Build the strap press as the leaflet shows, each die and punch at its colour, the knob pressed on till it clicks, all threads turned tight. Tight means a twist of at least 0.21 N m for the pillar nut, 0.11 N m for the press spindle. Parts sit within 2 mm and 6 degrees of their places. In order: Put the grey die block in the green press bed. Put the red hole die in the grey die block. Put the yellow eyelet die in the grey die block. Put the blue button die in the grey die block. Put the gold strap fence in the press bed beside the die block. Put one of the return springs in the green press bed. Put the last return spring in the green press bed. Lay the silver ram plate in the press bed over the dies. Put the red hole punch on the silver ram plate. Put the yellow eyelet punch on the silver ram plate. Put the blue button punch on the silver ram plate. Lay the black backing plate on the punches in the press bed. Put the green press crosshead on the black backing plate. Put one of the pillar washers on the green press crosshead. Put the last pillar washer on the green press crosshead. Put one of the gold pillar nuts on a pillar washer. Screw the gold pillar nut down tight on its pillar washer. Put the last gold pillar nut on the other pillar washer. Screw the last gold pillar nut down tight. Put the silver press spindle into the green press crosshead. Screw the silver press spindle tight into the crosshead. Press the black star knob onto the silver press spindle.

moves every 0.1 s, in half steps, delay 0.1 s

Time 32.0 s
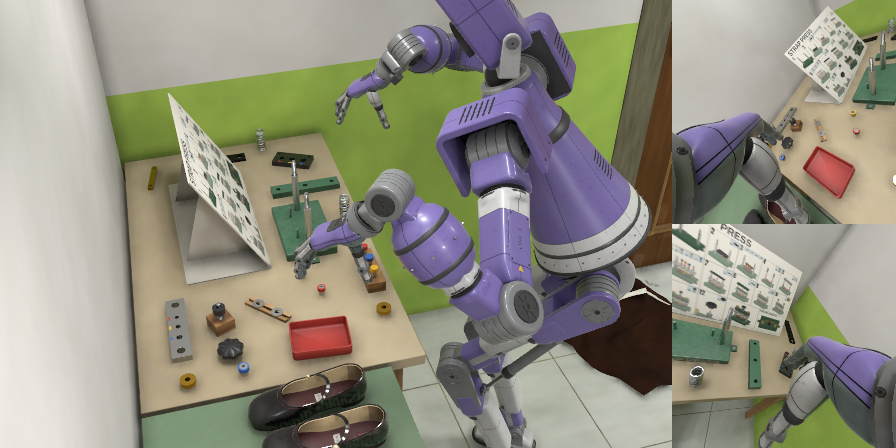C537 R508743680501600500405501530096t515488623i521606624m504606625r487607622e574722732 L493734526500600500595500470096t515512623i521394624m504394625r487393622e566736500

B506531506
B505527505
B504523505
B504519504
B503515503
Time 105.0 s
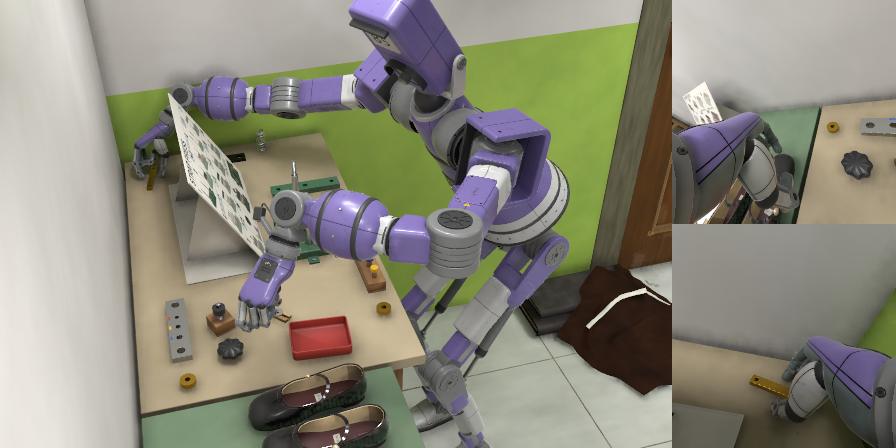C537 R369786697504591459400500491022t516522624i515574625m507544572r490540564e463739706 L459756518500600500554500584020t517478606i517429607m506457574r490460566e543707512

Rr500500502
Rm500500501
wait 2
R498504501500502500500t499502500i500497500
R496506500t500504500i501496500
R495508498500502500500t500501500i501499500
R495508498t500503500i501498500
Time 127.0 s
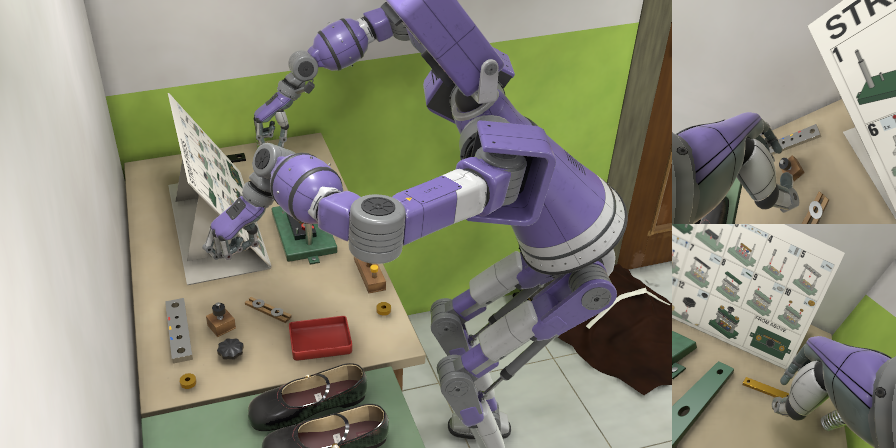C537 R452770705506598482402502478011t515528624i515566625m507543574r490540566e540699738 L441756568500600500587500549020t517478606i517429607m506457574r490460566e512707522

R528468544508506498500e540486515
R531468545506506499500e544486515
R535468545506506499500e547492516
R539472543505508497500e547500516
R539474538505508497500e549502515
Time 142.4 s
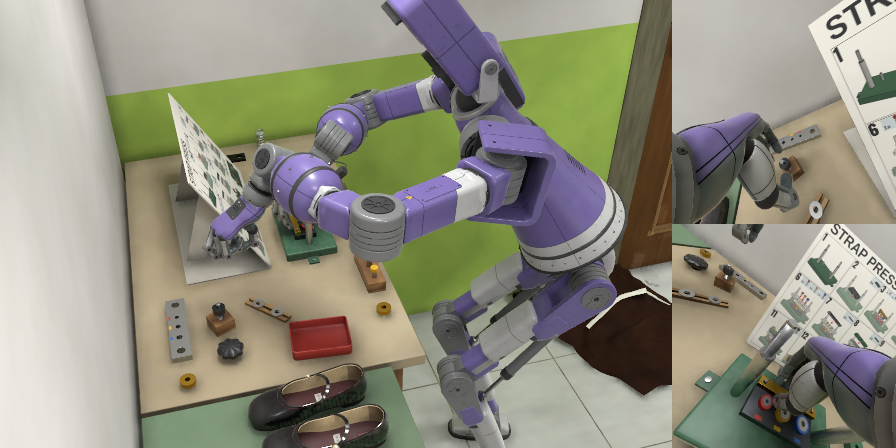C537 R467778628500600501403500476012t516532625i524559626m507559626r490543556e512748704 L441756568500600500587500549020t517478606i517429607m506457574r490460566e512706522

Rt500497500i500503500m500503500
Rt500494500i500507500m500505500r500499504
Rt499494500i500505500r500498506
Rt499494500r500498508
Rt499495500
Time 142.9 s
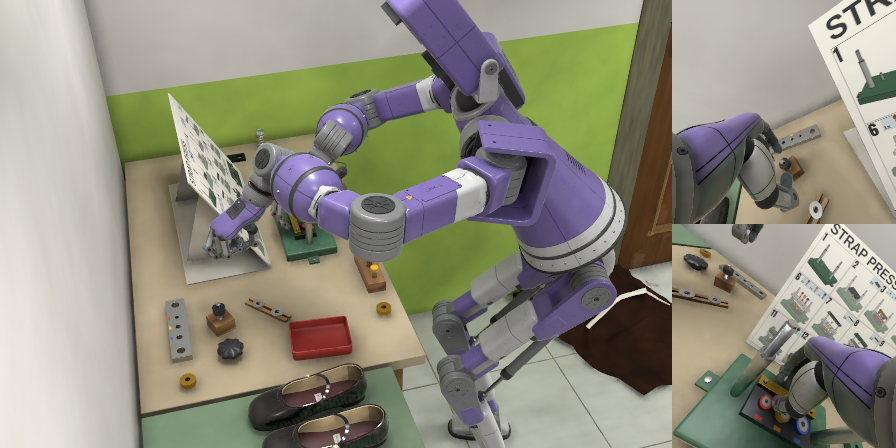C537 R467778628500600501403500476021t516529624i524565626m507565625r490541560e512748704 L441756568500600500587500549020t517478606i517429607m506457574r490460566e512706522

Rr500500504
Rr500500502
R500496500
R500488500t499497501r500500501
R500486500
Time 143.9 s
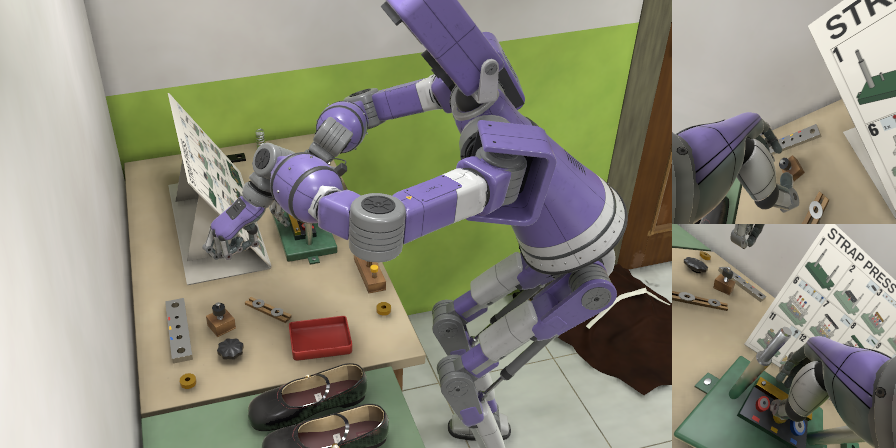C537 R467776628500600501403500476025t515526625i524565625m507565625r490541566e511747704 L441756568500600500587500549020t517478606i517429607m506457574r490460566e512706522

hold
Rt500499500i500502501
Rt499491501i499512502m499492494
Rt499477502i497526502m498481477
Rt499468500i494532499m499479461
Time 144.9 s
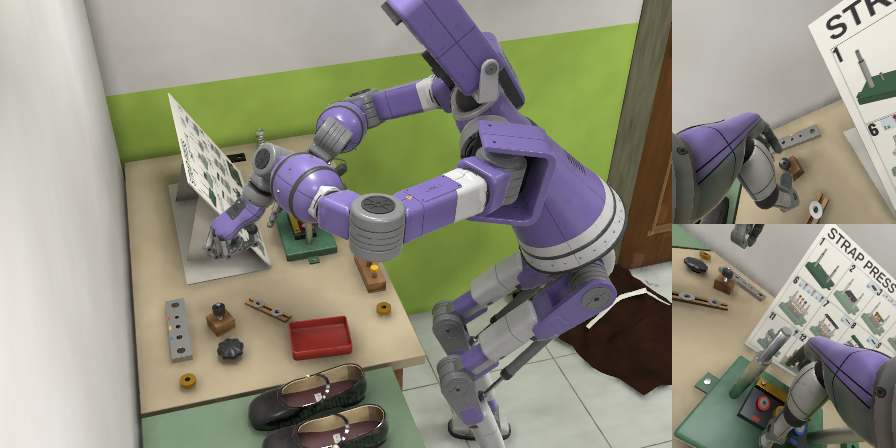C537 R467776628500600501403500476070t515488623i516605624m506543579r490541566e511747704 L441756568500600500587500549020t517478606i517429607m506457574r490460566e512706522

hold
R504486503498498501500t500505501i500495501
R508460507497494499500t500510501i500490501
R517440518495486498500t500515501i500485501e501468531
R526436531489476497500t500513500i500487500e518466554
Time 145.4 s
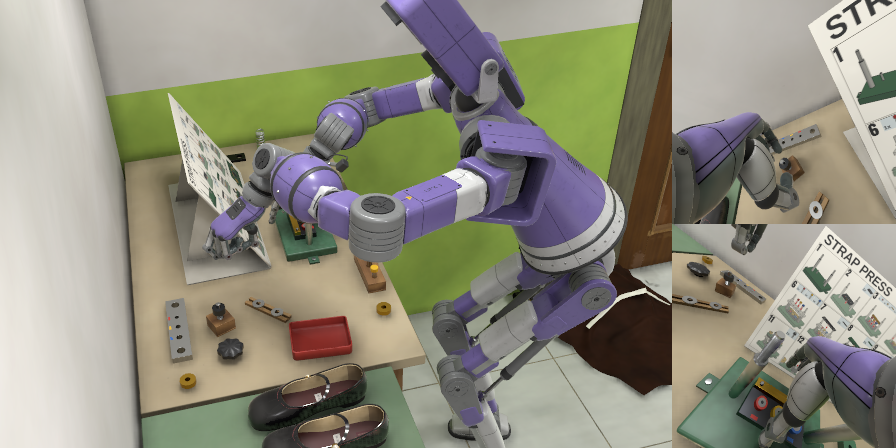C537 R469771629500600500404500473060t516496624i515597625m507544574r490541566e512744707 L441756568500600500587500549020t517478606i517429607m506457574r490460566e512706522

R533444541486470494500t500512500i500487500e535472570
R537454544485468492500t500512500i500487500
R537468544485468492500i500492500
R537476544486466491500t500506500i500496500m500500499
R537482544487466489500t499500500i500499500m499500500
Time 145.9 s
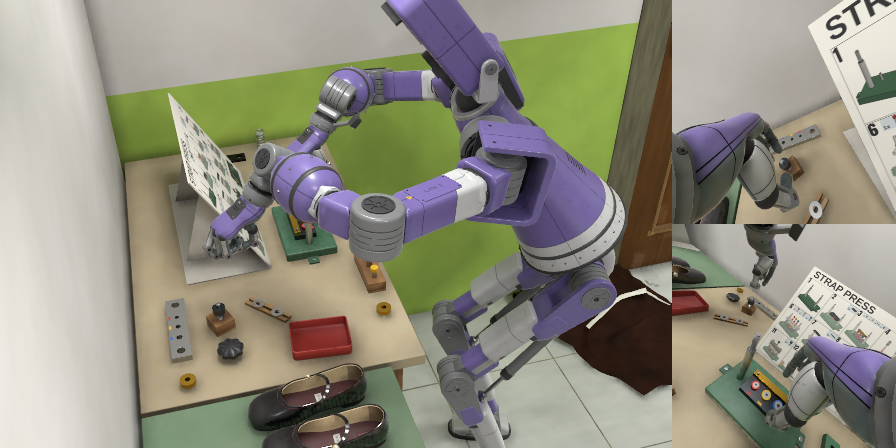C537 R478758639506599488415499448033t516514625i515578625m507544574r490541566e523738725 L441756568500600500587500549020t517478606i517429607m506457574r490460566e512706522

R536488542486468487500t500502500i500496500
R536492542486468487500t500503500
R537496544489466488500t500504500
R536504542489466488500i500498500
R535514540490468485500t500509499i500490499m501500498r500500498
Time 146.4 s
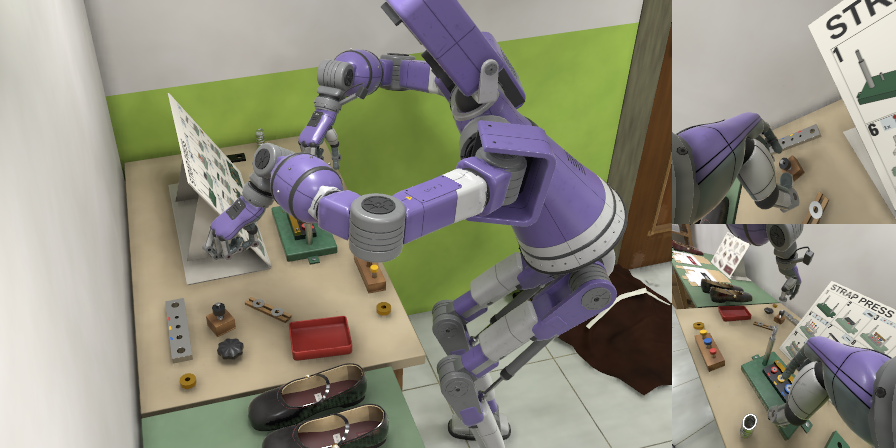C537 R489756650521596481434500425027t515517625i515575625m506544574r490541566e536735735 L441756568500600500587500549020t517478606i517429607m506457574r490460566e512706522

R530522534491474487500t500502500i500498500m501500500r500499500
R520530524495482491500i500501500m500500501
R511526512497490495500r500500501
R506514506
hold
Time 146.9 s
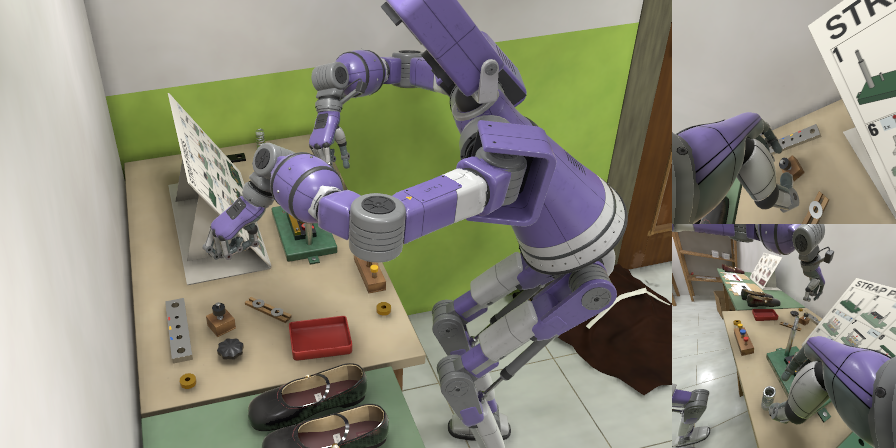C537 R495761656532593480449499414023t515520624i515573625m506544574r490540566e542736737 L441756568500600500587500549020t517478606i517429607m506457574r490460566e512706522

hold
hold
hold
R503518480
R506536460
R506548460503498501500
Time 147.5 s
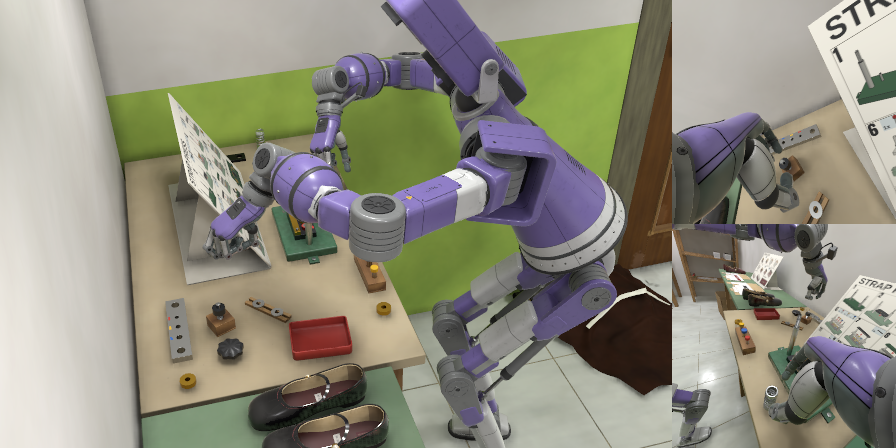C537 R496765652532593480449499414024t515520625i516574625m506544575r490540566e540738736 L441756568500600500587500549020t517478606i517429607m506457574r490460566e512706522

R504550473
R502540487500500500500
R503528496t500504500i499498500
R500522500t500506500i499496500
R500520500t500506500
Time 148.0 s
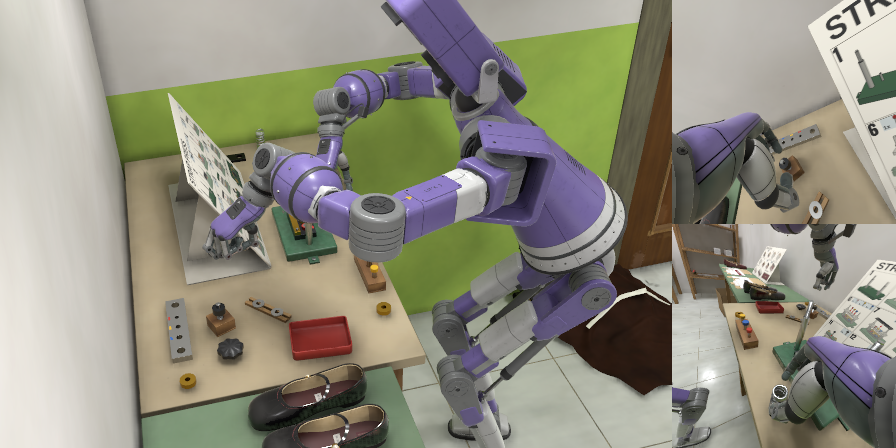C537 R496774649532593481449500414022t515521625i515573625m506544575r490540566e540743734 L441756568500600500587500549020t517478606i517429607m506457574r490460566e512706522

R500512500t500505500i500495500
R500504500t500505500i500495500
Rt500505500i500495500
Rt500505500i500495500
Rt500499500i500495500
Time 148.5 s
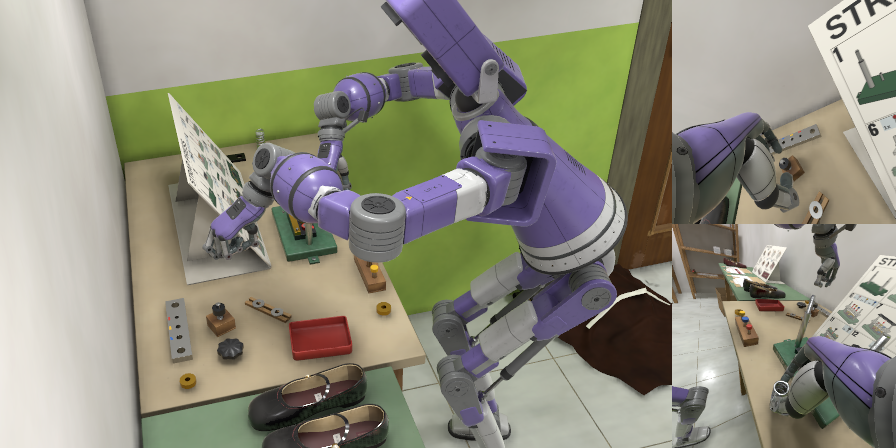C537 R496776649532593481449500414011t515529625i515567626m506544574r490540566e541744734 L441756568500600500587500549020t517478606i517429607m506457574r490460566e512706522

Rt500503499i501496499m500500499
Rt500509497i501492497m500500497r500500498
Rt501516495i502488496r500500497
Rm500500497
Rt502514496i502487497m500500497r500500497
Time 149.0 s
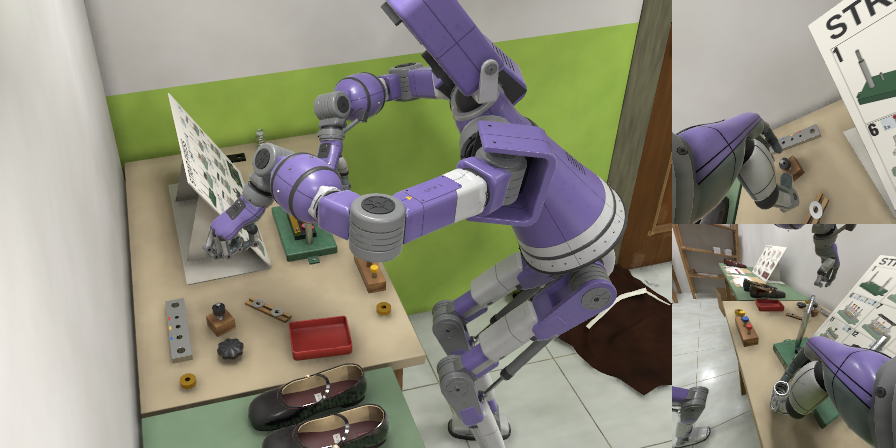C537 R496776649532593481449500414009t515531624i515565625m506544571r490540563e541744734 L441756568500600500587500549020t517478606i517429607m506457574r490460566e512706522

R500498500m500500497r500500497
R500488500m500500497e495486503
R499474498m500500497r500500497e493484504
R498452496500502500500
R495430491500506500500m500500497r500501497
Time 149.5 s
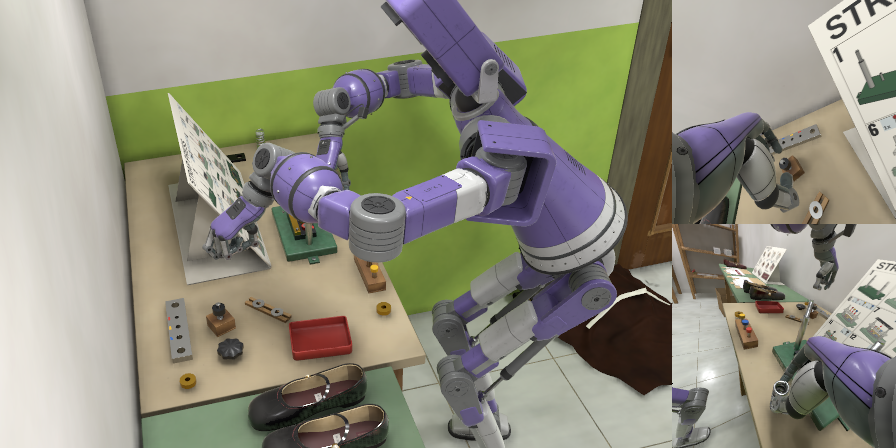C537 R496771648532593481449500414009t515531624i516565626m506544567r490540559e539741734 L441756568500600500587500549020t517478606i517429607m506457574r490460566e512706522

R488414482500514500500
R482408471500522500500m500500497r500501498
R476414460500528500500
R472420456500532500500
R470430453500532500500t503513497m500501499r500501499
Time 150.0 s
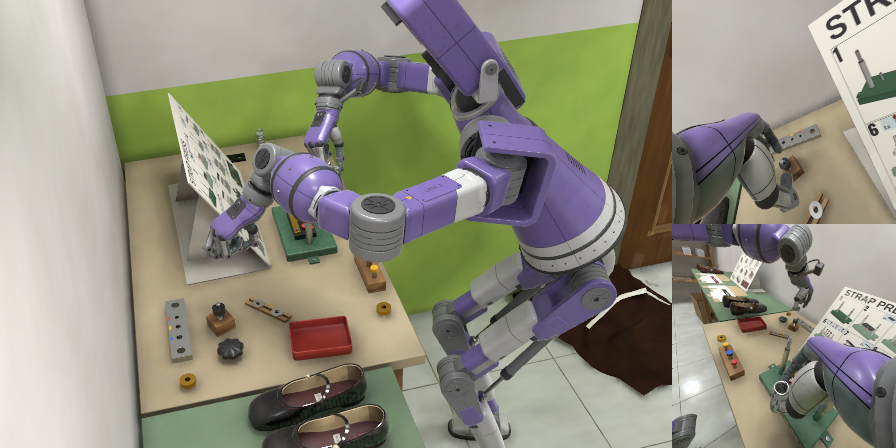C537 R491748640527593475432500427009t515531624i516565626m506544563r490542557e528735729 L441756568500600500587500549020t517478606i517429607m506457574r490460566e512706522

R472440452500534500500
R472450452500534500500
R472454452498534501500
R472462452498536501500
R472470452500536500500
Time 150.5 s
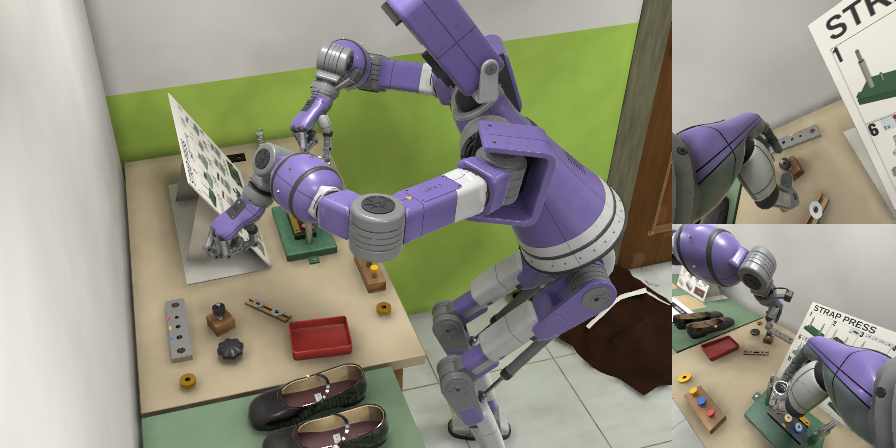C537 R483735627518593468413500452009t516531624i516565626m506545563r490543556e513728718 L441756568500600500587500549020t517478606i517429607m506457574r490460566e512706522

R473478453501534502500
R474486455501532502500
R482502467500522500500
R489514479500514500500
R495512491500508500500
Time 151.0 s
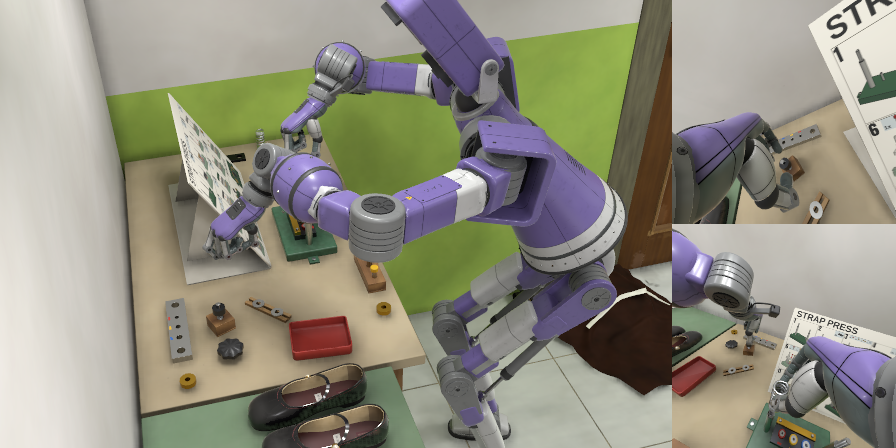C537 R476733617510593465404501474009t516531624i516565626m506545563r490543556e505725707 L441756568500600500587500549020t517478606i517429607m506457574r490460566e512706522

R498504496
Re501494506
hold
hold
hold
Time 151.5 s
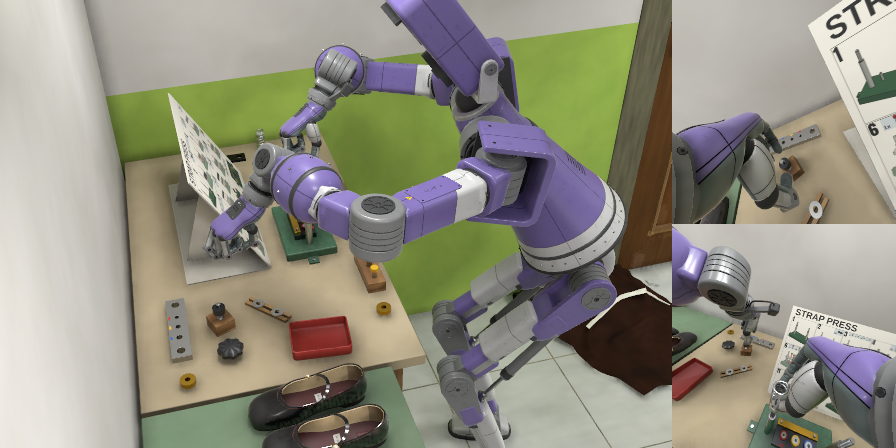C537 R476734617510593465403501475009t516531624i516565626m506545563r490543556e505724707 L441756568500600500587500549020t517478606i517429607m506457574r490460566e512706522

hold
R501504502
R502508504499500503500
R502512504
R499518503
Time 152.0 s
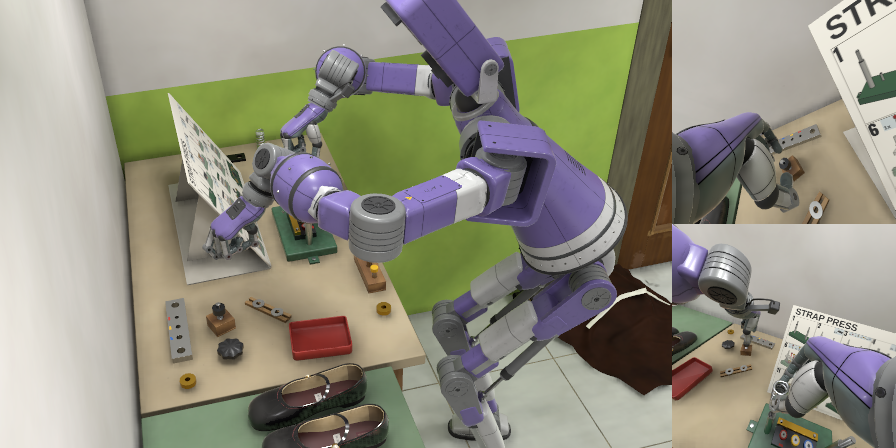C537 R476736617509593464403499475009t516531624i516565626m506545563r490543556e506725708 L441756568500600500587500549020t517478606i517429607m506457574r490460566e512706522

R498532501
R500542500
R500538500
R500526500
R500520500
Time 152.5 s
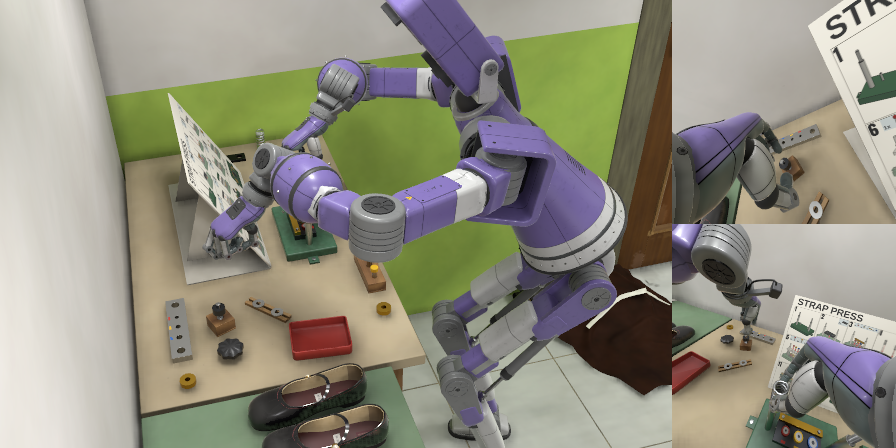C537 R476744617509593464403499475009t516531624i516565626m506545563r490543556e508730709 L441756568500600500587500549020t517478606i517429607m506457574r490460566e512706522

R500516500
R500510500
hold
hold
hold
hold
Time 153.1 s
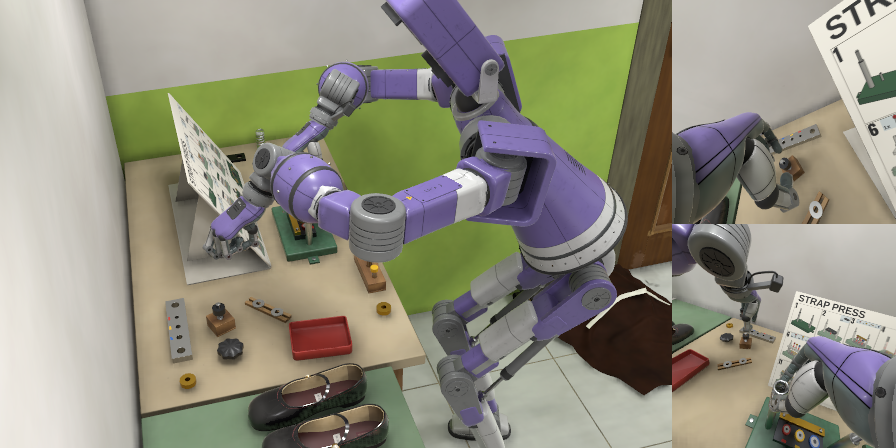C537 R476746617508593464403499475009t516531624i516565626m506545563r490543556e508732710 L441756568500600500587500549020t517478606i517429607m506457574r490460566e512706522

R502496499
R502486499
R499478498
R500476500
R500476500
R500476500
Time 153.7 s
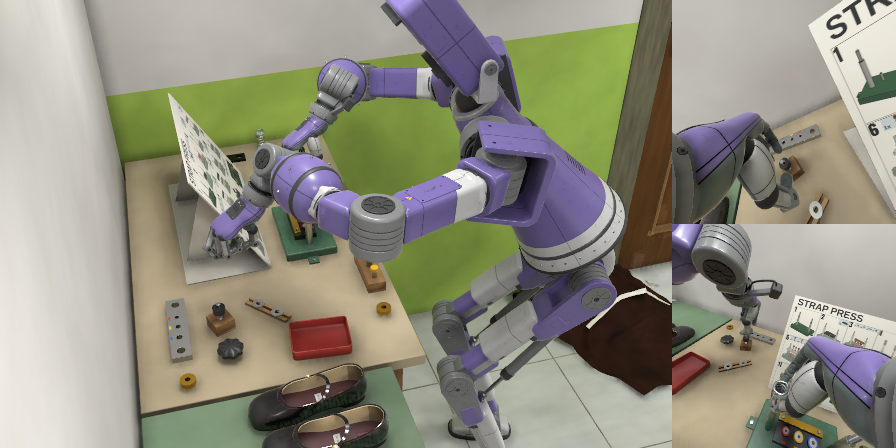C537 R476742617509593464403499475009t516531624i516565626m506545563r490543556e507729708 L441756568500600500587500549020t517478606i517429607m506457574r490460566e512706522

R500476500
R500476500t500513496i501486495r500501500
R500476500
R500478500
R500488500
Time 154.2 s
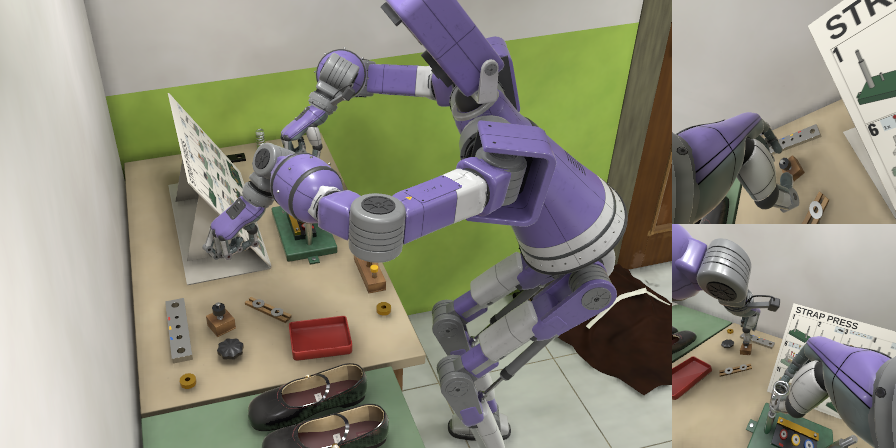C537 R476735617508593464403499475009t515530624i515565625m506545563r490543556e506726707 L441756568500600500587500549020t517478606i517429607m506457574r490460566e512706522

hold
hold
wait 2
R500502500498500496500
R499506498497500495500
R497512499
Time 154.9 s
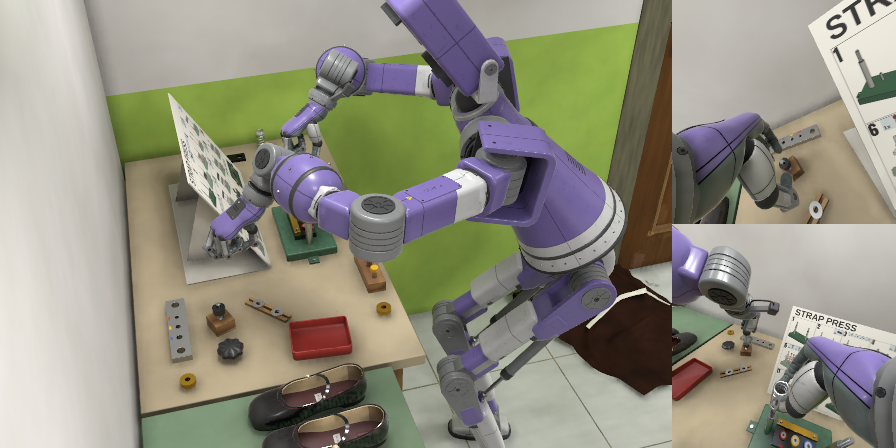C537 R476735617510593464403501475009t515530624i515565625m506545563r490543556e506726707 L441756568500600500587500549020t517478606i517429607m506457574r490460566e512706522

R500518500
R500530500
R500542500e510518510
R500538500
R501526502
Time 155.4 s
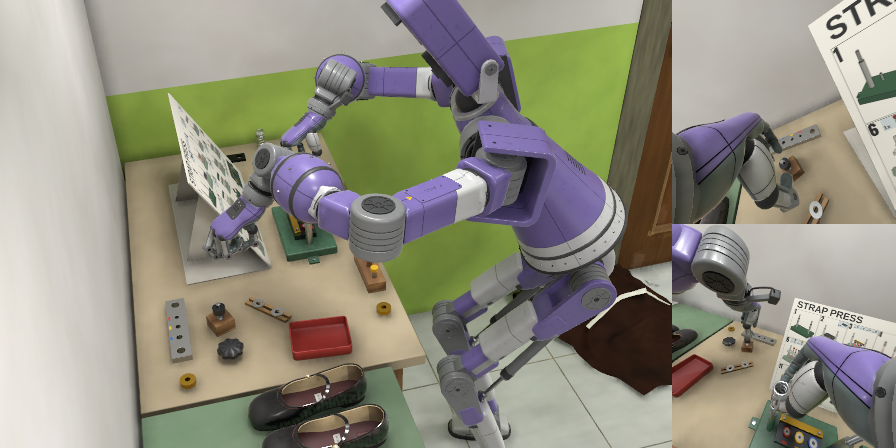C537 R476742617511592463403501475009t515530624i515565625m506545563r490543556e508730709 L441756568500600500587500549020t517478606i517429607m506457574r490460566e512706522

R502520499
R500516500
R500508500
hold
R500500500
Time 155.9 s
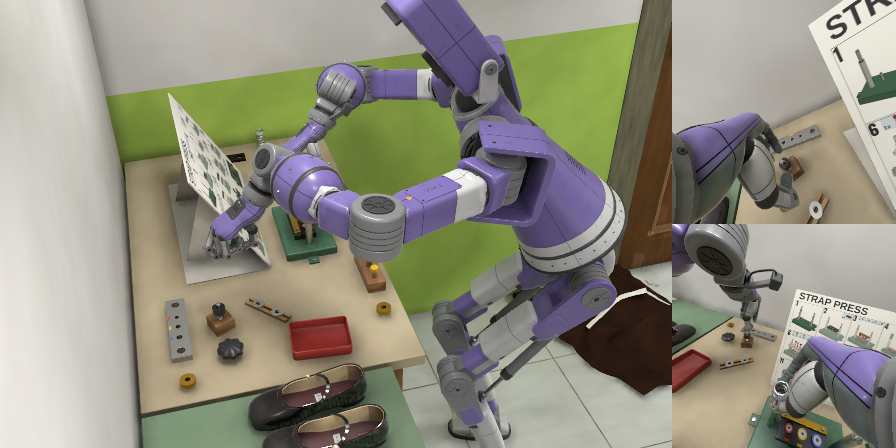C537 R476746617511592463403501475009t515530624i515565625m506545563r490543556e509732709 L441756568500600500587500549020t517478606i517429607m506457574r490460566e512706522

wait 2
R500518500
R500538500t502514496i502488497
R500554500
R500562500
R500564500
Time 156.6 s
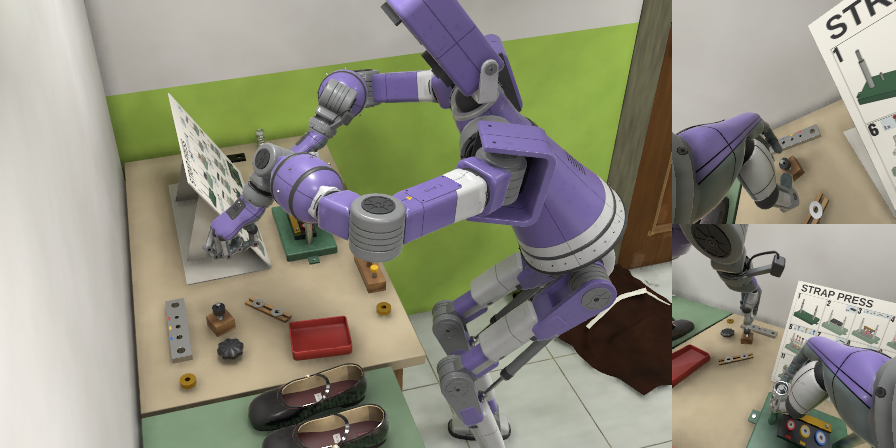C537 R476755617511592463403501475009t515530624i515565625m506545563r490543556e511738711 L441756568500600500587500549020t517478606i517429607m506457574r490460566e512706522

R500566500
R498554501
R498546501
R498530501e507508505
R500520500
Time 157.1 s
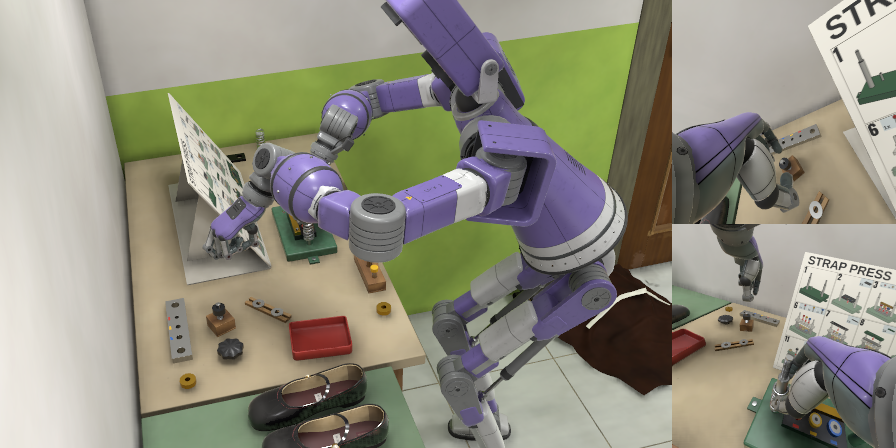C537 R476769617511592463403501475009t516530624i515565625m506545563r490543556e515745712 L441756568500600500587500549020t517478606i517429607m506457574r490460566e512706522

hold
R500502500
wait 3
Rt501507498i501493498
Rt500499500i500499500
Ri500501500
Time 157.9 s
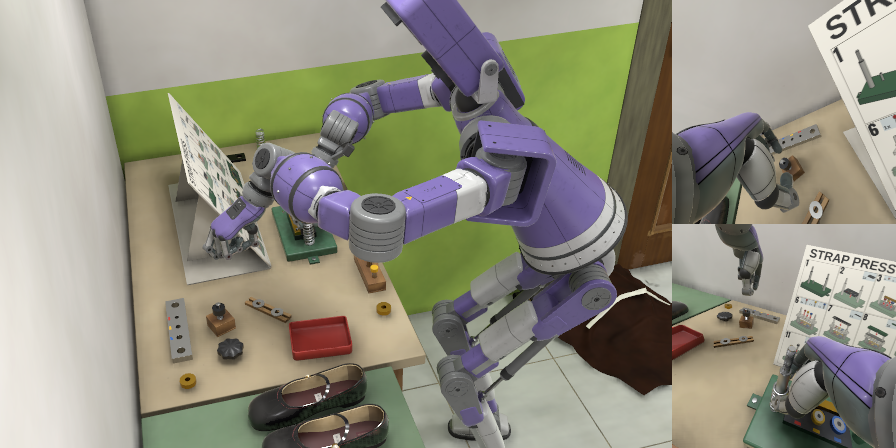C537 R476771617511592463403501475011t516529624i515565625m506545563r490543556e515745712 L441756568500600500587500549020t517478606i517429607m506457574r490460566e512706522

Rt500499500i500502500
Rt500499500i500503500
Rt500498500i500503500
Rt500491500i500507500m500499504r500498504
Rt500492500i500505500m500499506r500497506
Ri500504500m500500507r500497507
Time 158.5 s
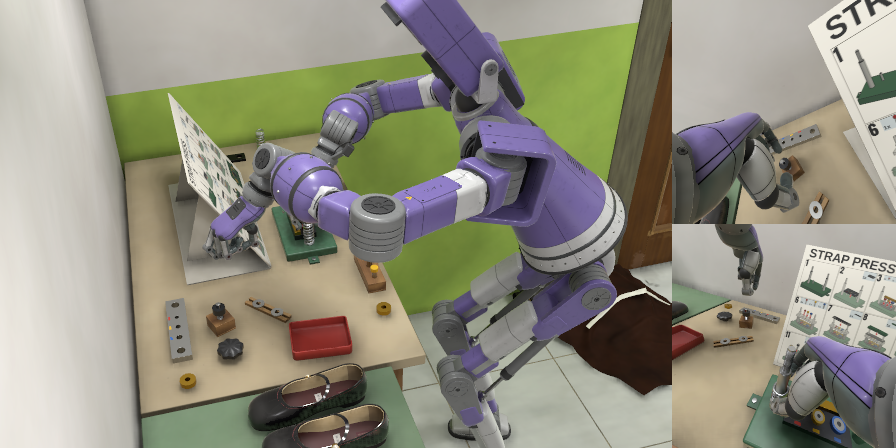C537 R476771617511592463403501475019t515523625i515571625m506544565r490542558e515745712 L441756568500600500587500549020t517478606i517429607m506457574r490460566e512706522

Rm500500506r500499506
Rm500500505r500500504
Rm500500504
Rr500500501
Rm500500501r500500501
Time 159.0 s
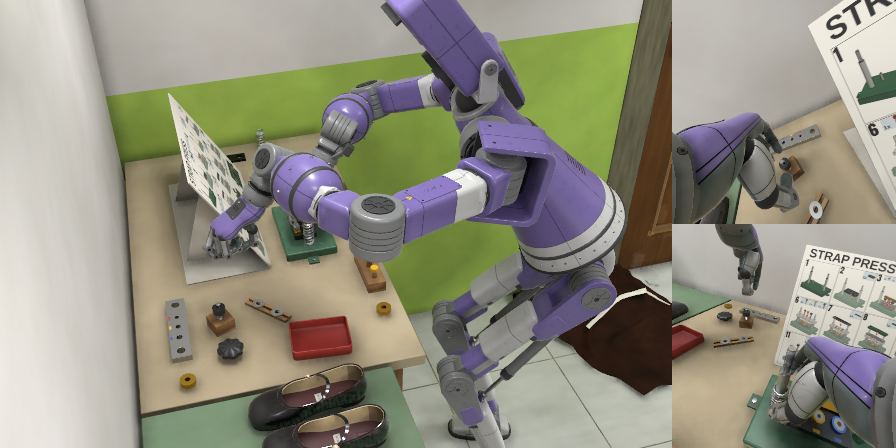C537 R476771617511592463403501475024t515519625i515574625m506544574r490540565e515745712 L441756568500600500587500549020t517478606i517429607m506457574r490460566e512706522

R499482503
R498450508500504500500
R491424525500510500500
R487416548500520500500
R481422569500528500500
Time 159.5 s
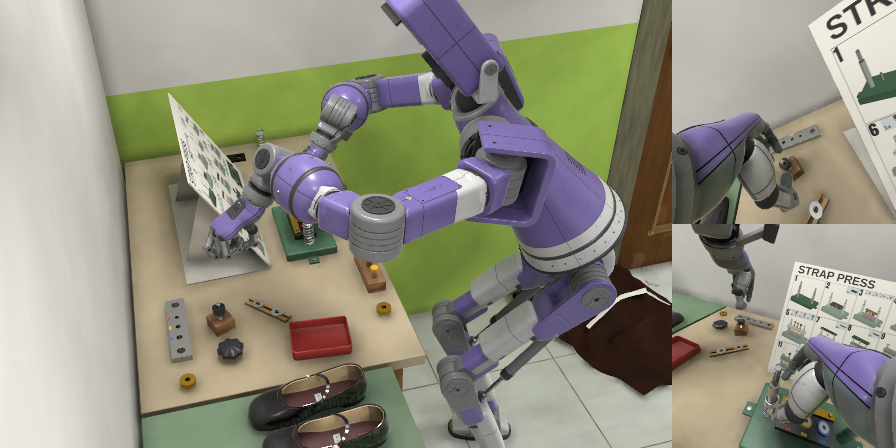C537 R475757622508592462402501482024t515519625i515574625m506544574r490540566e514739714 L441756568500600500587500549020t517478606i517429607m506457574r490460566e512706522

R475436584502534499500e517454545
R473454589502536499500
R474466591500538500500
R474476591500538500500
R474484591502538499500
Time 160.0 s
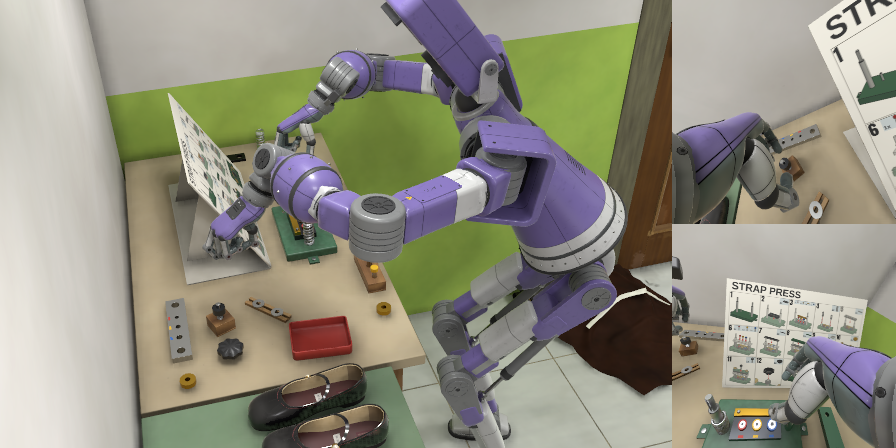C537 R468745646495592462401501516024t515519625i515574625m506544574r490540566e521730725 L441756568500600500587500549020t517478606i517429607m506457574r490460566e512706522

R472490592502538499500
R472494592503540501500
R474498591501538502500e533486528
R472500592501538502500e532486526
R472504592502538499500e528490522
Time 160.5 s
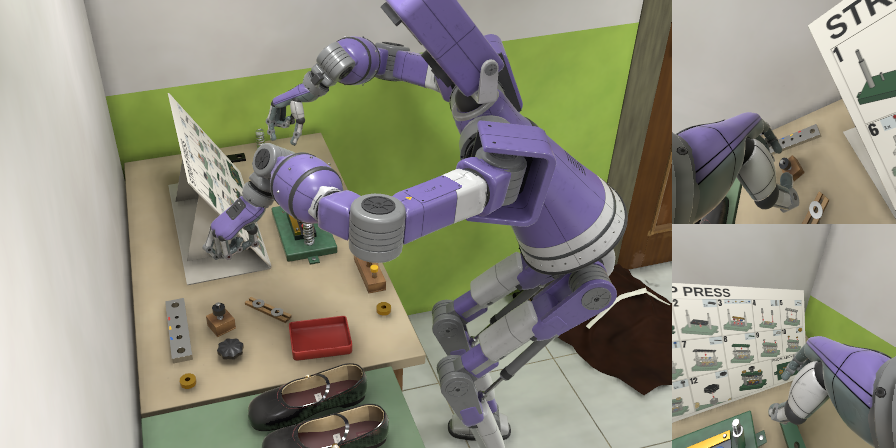C537 R460744671482592466413501549024t515519625i515574625m506544574r490540566e530727733 L441756568500600500587500549020t517478606i517429607m506457574r490460566e512706522

R473508589502538499500e522494515
R473512589501538502500e520494512
R473514589501538502500
R473516589502538499500
R471520590502540499500
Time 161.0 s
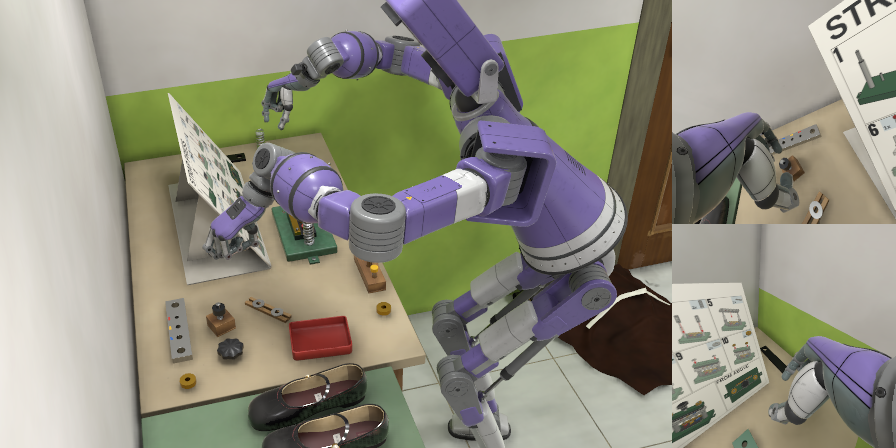C537 R453747695472593475435501576024t515519625i515574625m506544574r490540566e536726737 L441756568500600500587500549020t517478606i517429607m506457574r490460566e512706522

R472524592502540499500
R472528592501538502500
R474536587501538502500
R473544585503538501500e495508496
R479548570502530499500
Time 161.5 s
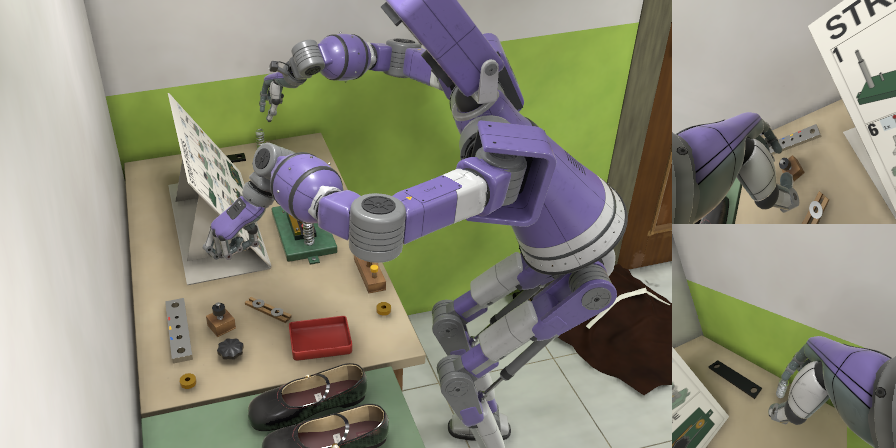C537 R445755720465593487466500594024t515519625i515574625m506544574r490540566e536728737 L441756568500600500587500549020t517478606i517429607m506457574r490460566e512706522

R486544546503520501500
R494532519501510502500
R497514506
hold
hold
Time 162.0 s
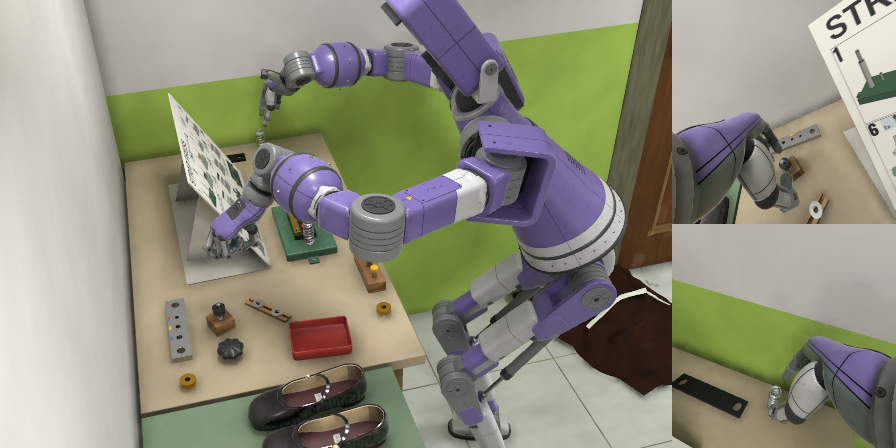C537 R443762726464593491475500597024t515519625i515574625m506544574r490540566e536730736 L441756568500600500587500549020t517478606i517429607m506457574r490460566e512706522

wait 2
R489518513
R479536525
R481548524
R489546517
R495538507
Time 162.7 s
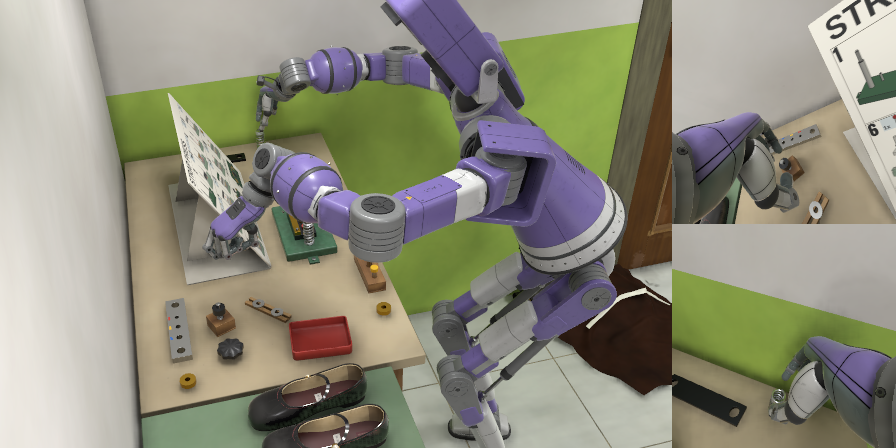C537 R440771731464593491475500597024t515519625i515574625m506544574r490540566e535733735 L441756568500600500587500549020t517478606i517429607m506457574r490460566e512706522

R497528504t500503500i500497500
R500522500t500505500i500495500
R500520500t500505500
Rt500505500i500495500
Rt500504500i500495500
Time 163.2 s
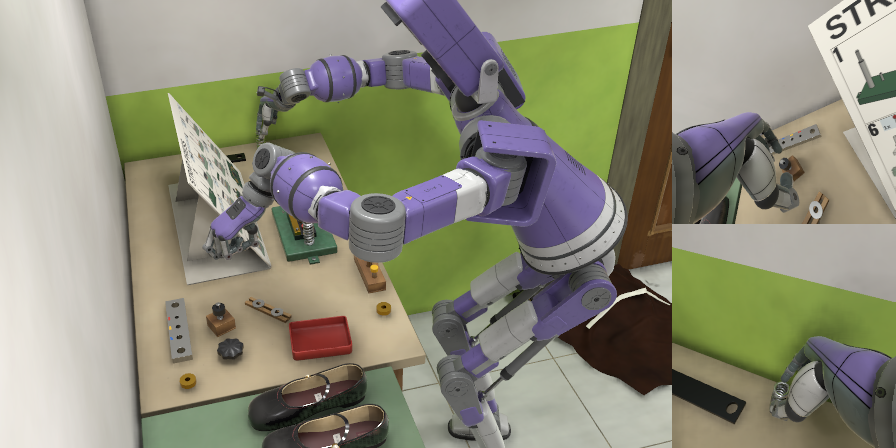C537 R439776731464593491475500597017t516525625i515569625m506544574r490540566e535735734 L441756568500600500587500549020t517478606i517429607m506457574r490460566e512706522

Rt500504500i500495500
R500500500t500505500i500495500
Rt499505500i500495500
Rt500502499i500497499
Rt500507498i501492498m500500499r500500499
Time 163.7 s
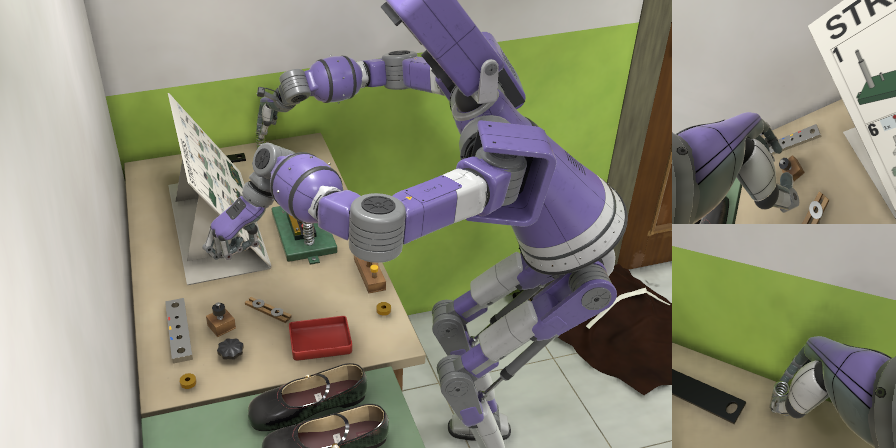C537 R439776731464593491475500597011t515528625i515565626m506544574r490540566e536735735 L441756568500600500587500549020t517478606i517429607m506457574r490460566e512706522

Rt501512496i502487495m500500497r500500497
Rt501514496i502486496
Rt501515496i502486496m500500497r500500497
R500498500m500500497r500500497
R500488500m500500497
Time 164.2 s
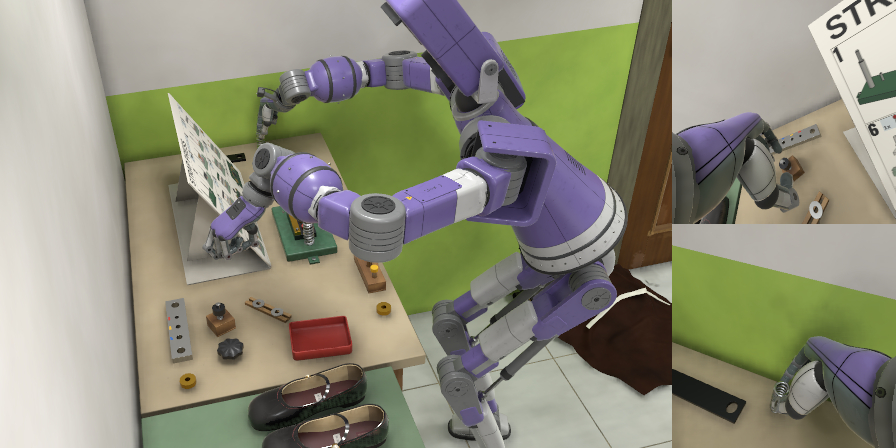C537 R439776731464593491475500597009t515529624i515564625m506544570r490541562e535735734 L441756568500600500587500549020t517478606i517429607m506457574r490460566e512706522

R502472499500498500500m500500497r500500497
R504448491500494500500e502476508
R507428480500488500500m500500497r500501497
R511418462500478500500
R517424448499470498500
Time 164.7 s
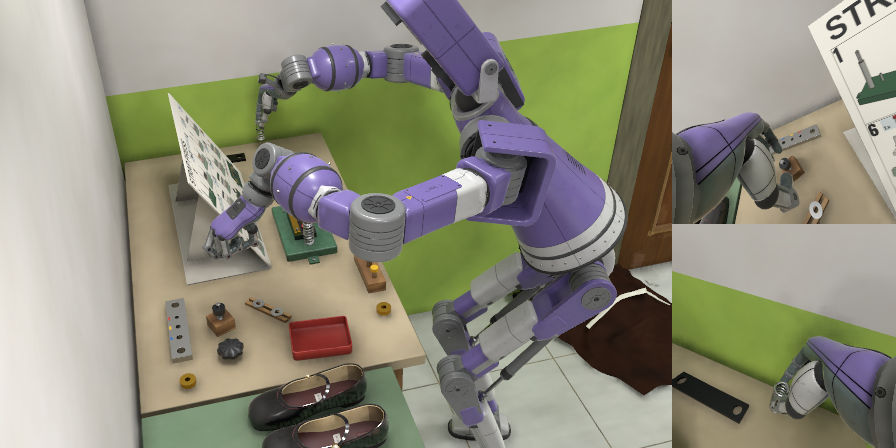C537 R441762727464593488466500594009t515529624i515564625m507544566r490541558e537730737 L441756568500600500587500549020t517478606i517429607m506457574r490460566e512706522

R521434441499466498500m500500497r500501498
R521444438500464500500
R521452438500464500500
R522458436500464500500
R522462436499464498500e506482506
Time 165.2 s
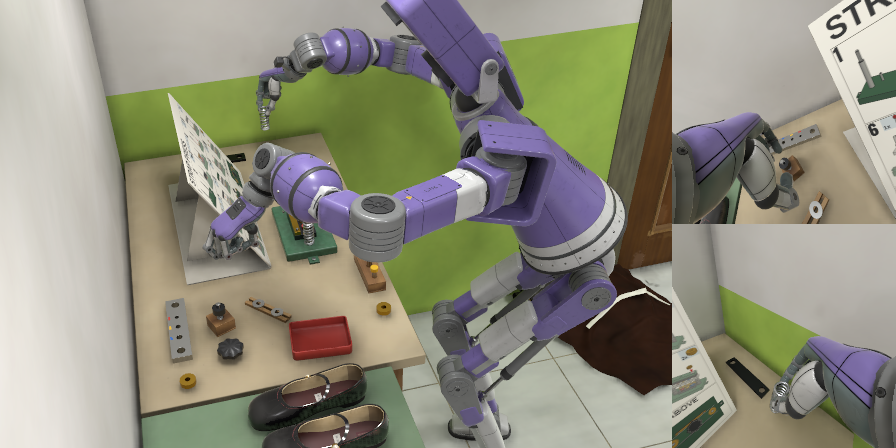C537 R447747710470593477438499578009t515529624i515564625m507544563r490542556e539725739 L441756568500600500587500549020t517478606i517429607m506457574r490460566e512706522

R521466438499464498500
R521470438497464499500
R520472437498464501500
R520472437500464500500
R520476437500464500500
